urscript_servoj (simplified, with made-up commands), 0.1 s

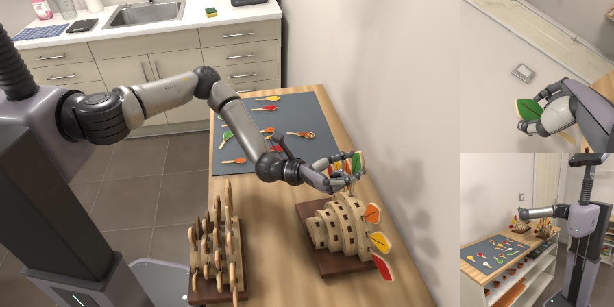R joints 85 30 -60 103 -115 -50 -43, 83 -705 244, 31 -88 35, -94 -33 -1, 26, tips 13 12 105, 13 64 105, 5 37 56, -9 35 49. Torso joints 825. Base. Camera -407 -608 712, 70 24 -67, 23 -97 -11
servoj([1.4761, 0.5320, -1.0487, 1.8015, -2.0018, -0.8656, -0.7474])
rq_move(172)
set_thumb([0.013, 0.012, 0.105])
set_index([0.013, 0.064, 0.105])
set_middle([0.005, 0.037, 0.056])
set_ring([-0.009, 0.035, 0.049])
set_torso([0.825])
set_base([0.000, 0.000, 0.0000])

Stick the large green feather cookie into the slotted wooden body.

servoj([1.4814, 0.5397, -1.0325, 1.7930, -2.0278, -0.8981, -0.7369])
rq_move(220)
set_thumb([0.014, 0.018, 0.104])
set_index([0.013, 0.058, 0.105])
set_middle([0.005, 0.038, 0.055])
